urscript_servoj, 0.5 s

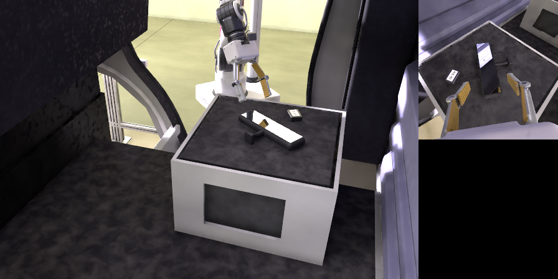R joints 32 7 101 -149 -41 -63, 553 -219 377, 64 0 -77, 17 -98 14, 100. Camera 1581 -912 994, -75 39 -54, 46 89 0
servoj([0.5513, 0.1263, 1.7694, -2.5987, -0.7080, -1.0961])
rq_move(79)

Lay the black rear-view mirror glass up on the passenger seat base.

servoj([0.5885, 0.0589, 1.8006, -2.6009, -0.7621, -1.1110])
